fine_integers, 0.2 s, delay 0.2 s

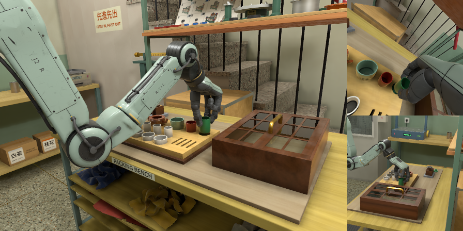R 573 -192 93, 0 0 -100, 97 -25 0, 31, tips 19 30 149, 31 80 150, 8 82 149, -14 51 67. Base. Camera -151 -499 351, 82 49 -29, 50 -87 -5
57305,-19204,9328,24852,19208,86,3137,1881,3047,14888,3072,8034,15004,794,8155,14946,-1356,5114,6733,0,0,0

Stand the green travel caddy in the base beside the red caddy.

57316,-19057,8167,24851,19206,85,1677,2003,4238,14609,2994,7447,14900,787,7684,14795,-1354,5117,6725,3,0,-5
